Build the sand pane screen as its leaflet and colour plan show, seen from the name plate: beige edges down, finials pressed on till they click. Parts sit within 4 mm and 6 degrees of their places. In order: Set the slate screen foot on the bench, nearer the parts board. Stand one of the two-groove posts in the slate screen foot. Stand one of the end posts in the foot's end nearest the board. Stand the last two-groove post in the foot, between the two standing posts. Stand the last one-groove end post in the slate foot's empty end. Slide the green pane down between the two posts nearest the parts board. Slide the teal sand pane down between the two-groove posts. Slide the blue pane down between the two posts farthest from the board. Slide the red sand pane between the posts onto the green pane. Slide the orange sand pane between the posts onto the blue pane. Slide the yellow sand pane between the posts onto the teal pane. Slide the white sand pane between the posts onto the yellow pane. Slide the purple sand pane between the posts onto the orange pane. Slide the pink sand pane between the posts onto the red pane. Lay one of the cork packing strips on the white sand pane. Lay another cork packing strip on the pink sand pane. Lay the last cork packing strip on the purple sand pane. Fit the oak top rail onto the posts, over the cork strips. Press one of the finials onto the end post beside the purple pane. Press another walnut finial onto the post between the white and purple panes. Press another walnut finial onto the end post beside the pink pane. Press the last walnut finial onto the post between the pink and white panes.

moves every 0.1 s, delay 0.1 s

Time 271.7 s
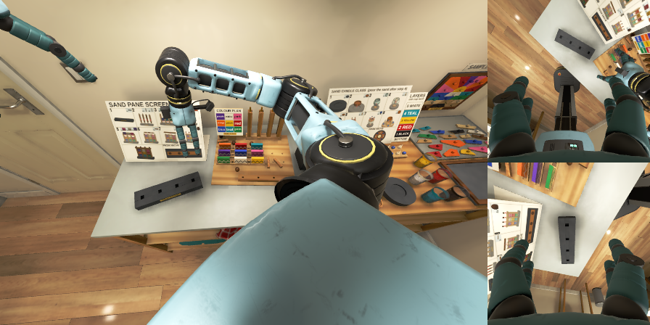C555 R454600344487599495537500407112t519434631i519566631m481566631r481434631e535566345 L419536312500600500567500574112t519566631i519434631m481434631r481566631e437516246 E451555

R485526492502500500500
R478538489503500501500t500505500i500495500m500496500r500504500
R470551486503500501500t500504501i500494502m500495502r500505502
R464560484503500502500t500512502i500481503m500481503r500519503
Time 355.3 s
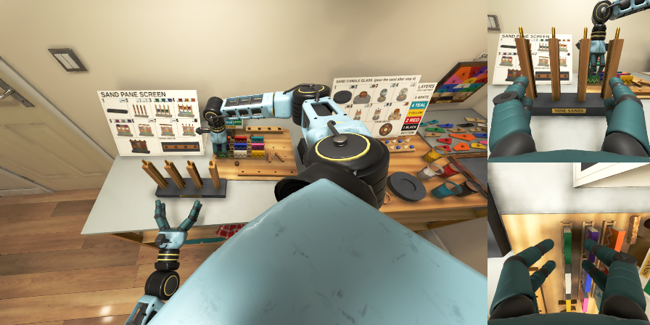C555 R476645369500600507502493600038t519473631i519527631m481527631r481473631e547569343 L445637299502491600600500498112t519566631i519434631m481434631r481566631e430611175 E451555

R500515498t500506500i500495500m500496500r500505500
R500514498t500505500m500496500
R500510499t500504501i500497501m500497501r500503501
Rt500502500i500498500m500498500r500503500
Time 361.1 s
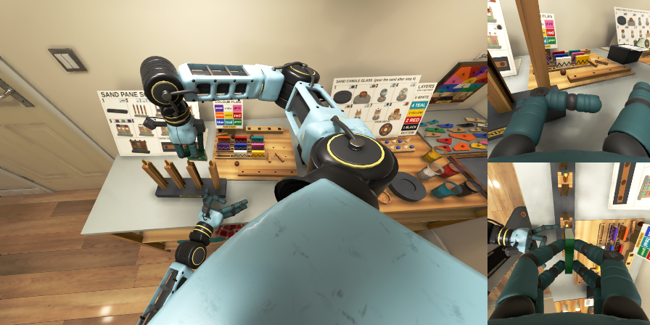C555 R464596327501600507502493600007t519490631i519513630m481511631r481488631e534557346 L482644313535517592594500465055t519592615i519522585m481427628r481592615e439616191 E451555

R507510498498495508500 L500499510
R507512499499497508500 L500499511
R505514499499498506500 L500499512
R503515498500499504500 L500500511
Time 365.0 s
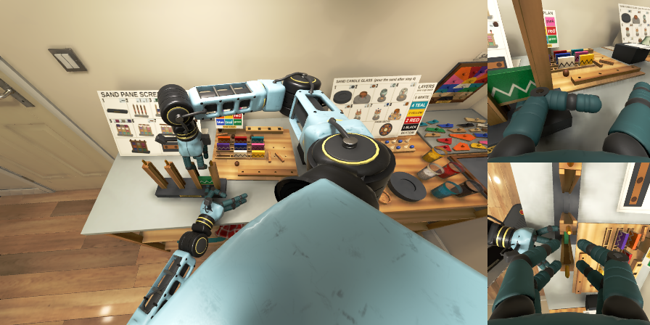C555 R465607327500600505497495600023t519480631i519520631m481519631r481480631e538562346 L481648320535517592594500465055t519592615i519522585m481427628r481592615e437615201 E451555

R532478536498500499500 L500503495m500498499
R539499546 L500501493
R544521552497501500500 L501500493m500501502
R547535555497502500500 L501499492m500504503
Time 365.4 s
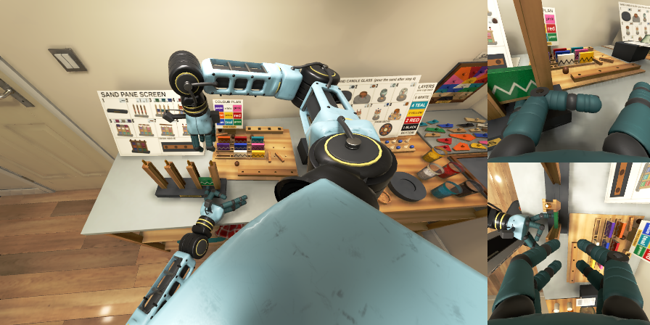C555 R474598338501600503497497600023t519480631i519520631m481519631r481480631e548557345 L481649319535517592594500465055t519592615i519522585m481426627r481592615e437614200 E451555

R548543555497502500500 L500499492500500500500m500504503
R548546556497502500500 L499499490
R547548555497501500500 L499497485m500500501
R547548555497501500500 L500494480m500498499
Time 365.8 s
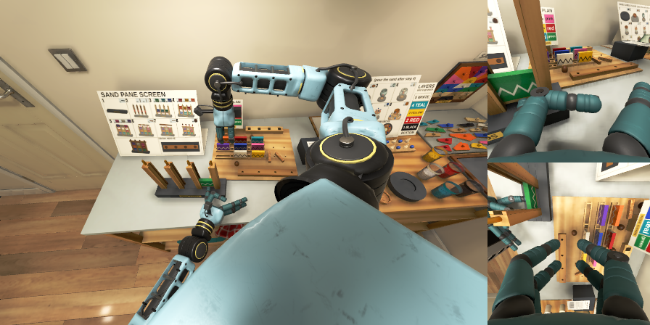C555 R488610355500600499499501600023t519480631i519520631m481519631r481480631e563557341 L481649316535517592594500465055t519592615i519522585m481429630r481592615e436615198 E451555

R547549555497501500500 L500493478m500498498
R547549555498502500500 L500492478m500498498
R546548553498502500500 L500495484
R542545549
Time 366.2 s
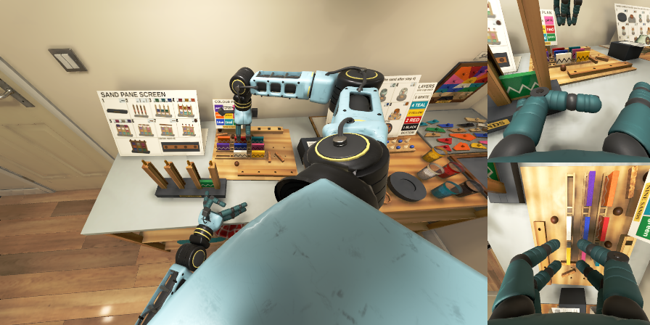C555 R502626373500600494500506600023t519480631i519520631m481519631r481480631e568557339 L481648310535518592594500465055t519592615i519522585m481427628r481592615e437615191 E451555

R536539540
R527532531e491507503
R519523521
R512515514
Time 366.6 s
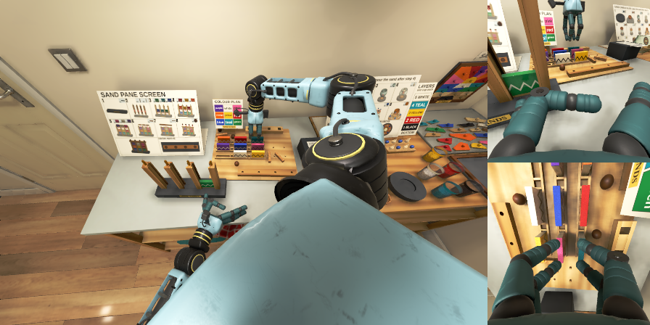C555 R515639387500600492501508600023t519480631i519520631m481519631r481480631e566560339 L481647308535518592594500465055t519592615i519522585m481426628r481592615e437615188 E451555

R507510508
R504506505
L500499499
hold
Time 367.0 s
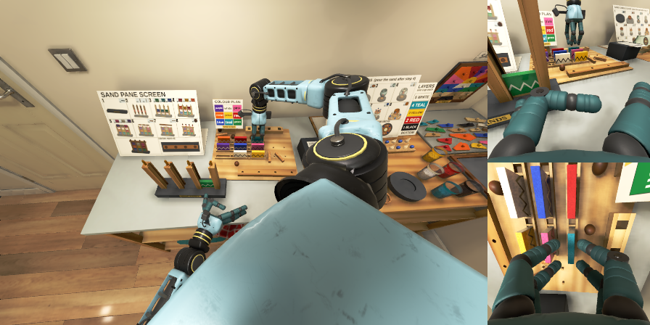C555 R518644391500600493501507600023t519480631i519520631m481519631r481480631e564561340 L481647308535517592594500465055t519592615i519522585m481426628r481592615e437615188 E451555

hold
hold
R501503499
R501508499500501501500
R501513499
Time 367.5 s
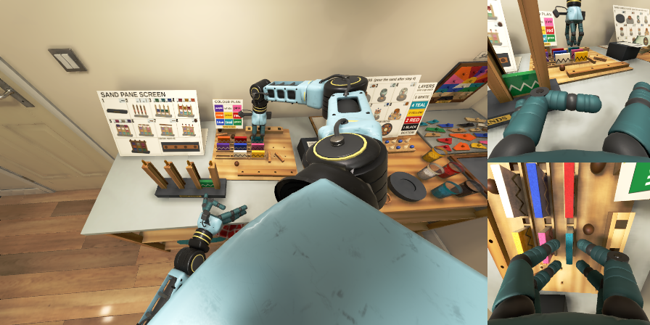C555 R518645391500600493501507600023t519480631i519520631m481519631r481480631e564561340 L481647308535517592594500465055t519592615i519522585m481426628r481592615e437615188 E451555

R501516498
R501514498500500500500
R501511498
hold
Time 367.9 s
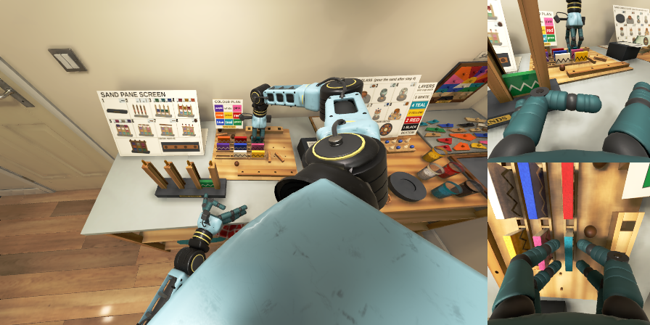C555 R519649391499600493502507600023t519480631i519520631m481519631r481480631e563563340 L481647308535517592594500465055t519592615i519522585m481426628r481592615e437615188 E451555

hold
hold
hold
R500499499t500505500i500495500m500495500r500504500
hold
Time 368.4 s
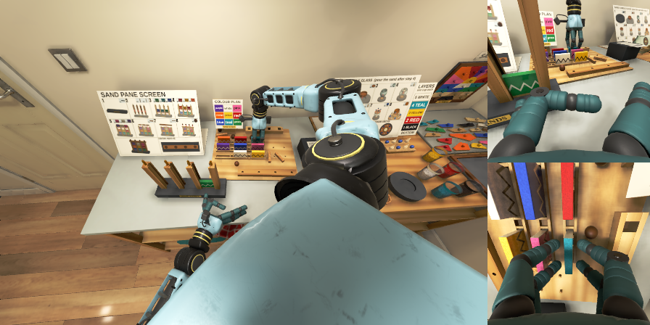C555 R519651391500600493502507600023t519480631i519520631m481519631r481480631e562564340 L481647308535517592594500465055t519592615i519522585m481426628r481592615e437615188 E451555

Rt500505500i500495500m500495500r500504500
Rt500505500i500495500m500495500r500504500
Rt500505500i500495500m500495500r500504500
Rr500504500
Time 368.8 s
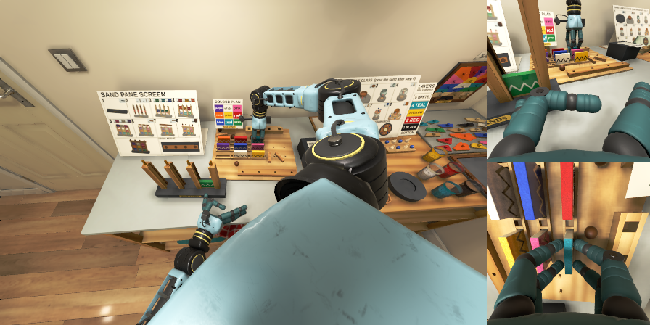C555 R519651391500600493502507600011t519487631i519514631m481513631r481485631e562564340 L481647308535517592594500465055t519592615i519522585m481426628r481592615e437615188 E451555

R500498498t500501500i500499500m500498500r500501500 L499499499
R500492498t500505498i500492497m500492497r500507498 L494498500499500500500
R500484498t500509495i500485493m500485493r500513494 L486497502497500501500
R497473496t500512494i500481491m500482491r500517492 L474496506495500501500
R493464493 L464495508493500502500
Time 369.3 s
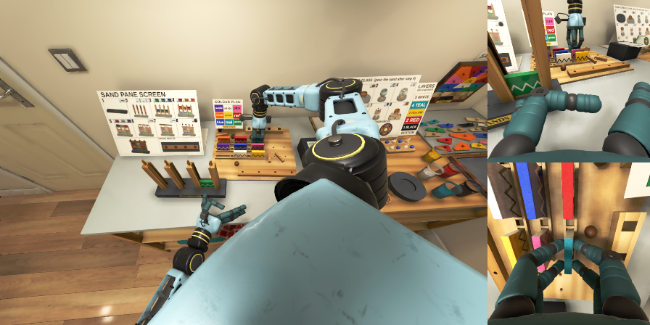C555 R519649391500600493502507600007t519489631i519512631m481511631r481487631e563563340 L479646309535518592594500465055t519592615i519522585m481426628r481592615e436615188 E451555

R485456485i500483492 L461494508493500502500
R476451478 L464494507494500502500
R467446469t500510496 L473495506496500502500
R461441464 L480497504497500501500
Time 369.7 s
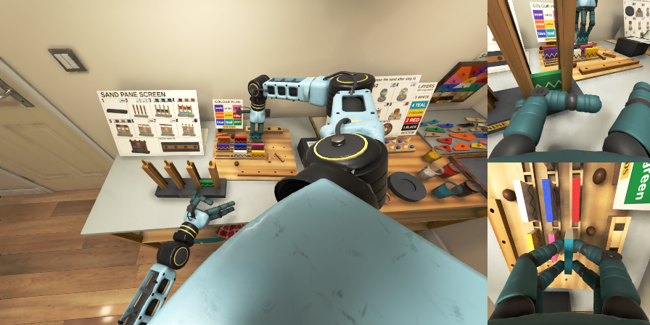C555 R515637388499600493502507600007t519489630i519512631m481511631r481488630e566559339 L468645312534526590594499465055t519592615i519522585m481426628r481592615e430613190 E451555

R456441459 L488498502498500501500
R452442456 L492499501498500501500
R449447453 L496499500
R445453450
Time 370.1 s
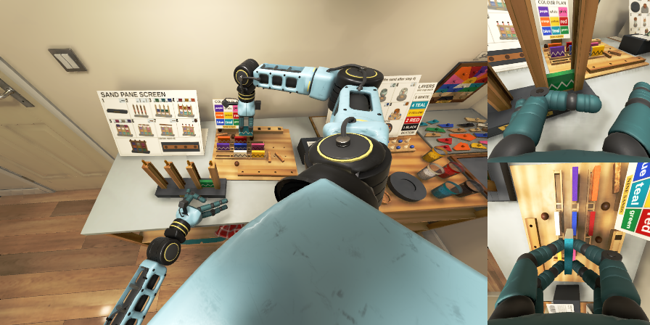C555 R502619377499600494502506600007t519489630i519512631m481511631r481488630e567556339 L463644313534529590594499465055t519592615i519522585m481426628r481592615e427611191 E451555

R442461447 L499499499
R440467445e457502514
R439471444
R438473443
